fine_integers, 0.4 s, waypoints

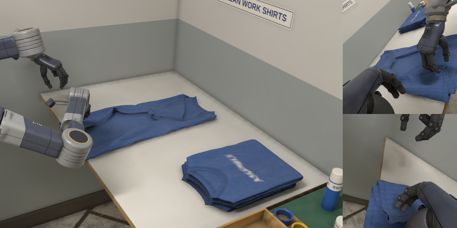R 497 79 842, 4 11 -99, 36 93 12, 37, tips 15 21 124, 24 73 125, 6 73 125, -10 40 66, -21 39 60. L 479 258 948, 16 -13 -98, -75 63 -20, 38, tips 15 -20 124, 24 -73 126, 6 -73 125, -10 -40 66, -21 -39 60. Base. Camera -3 -1306 1692, 50 72 -47, 84 -54 7
49675,7878,84207,5749,30619,1858,3703,1481,2069,12422,2378,7282,12548,638,7263,12496,-986,4046,6575,-2142,3926,5977,47923,25767,94802,-12938,27537,-2797,3754,1454,-2049,12436,2411,-7285,12564,625,-7321,12502,-970,-3997,6566,-2133,-3931,5987,0,0,0

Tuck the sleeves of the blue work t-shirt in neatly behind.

50281,8813,81919,5782,30842,106,3703,1497,2064,12420,2375,7288,12546,635,7269,12493,-989,4054,6543,-2080,3940,5917,47614,25868,94775,-12982,27445,-2911,3760,1470,-2034,12435,2408,-7292,12562,621,-7308,12581,-971,-3998,6567,-2114,-3932,6000,22,-1,0
